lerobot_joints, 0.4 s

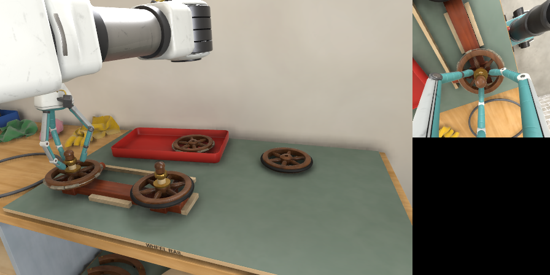R joints 90 14 -92 99 -91 88 136, 409 90 102, 0 0 -100, -63 78 0, 45, tips 0 -29 199, 25 14 199, -25 15 200. Torso joints 376. Base. Camera -73 -492 415, 86 34 -38, 35 -94 -6
{"j1.pos": 90.5, "j2.pos": 14.1, "j3.pos": -91.9, "j4.pos": 99.1, "j5.pos": -91.3, "j6.pos": 88.3, "j7.pos": 136.1, "grip.pos": 26, "thumb_x.pos": 0.0, "thumb_y.pos": -29.1, "thumb_z.pos": 199.0, "index_x.pos": 25.2, "index_y.pos": 14.2, "index_z.pos": 199.2, "middle_x.pos": -25.2, "middle_y.pos": 15.0, "middle_z.pos": 199.6, "t1.pos": 375.6, "forward.pos": 0.0, "left.pos": 0.0, "turn_left.pos": 0.0}

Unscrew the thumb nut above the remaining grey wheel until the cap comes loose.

{"j1.pos": 90.5, "j2.pos": 14.1, "j3.pos": -91.9, "j4.pos": 99.0, "j5.pos": -91.3, "j6.pos": 88.3, "j7.pos": 136.0, "grip.pos": 0, "thumb_x.pos": 0.0, "thumb_y.pos": -5.6, "thumb_z.pos": 193.9, "index_x.pos": -1.1, "index_y.pos": -1.0, "index_z.pos": 191.8, "middle_x.pos": 2.2, "middle_y.pos": -1.6, "middle_z.pos": 191.5, "t1.pos": 375.6, "forward.pos": 0.0, "left.pos": 0.1, "turn_left.pos": 0.0}
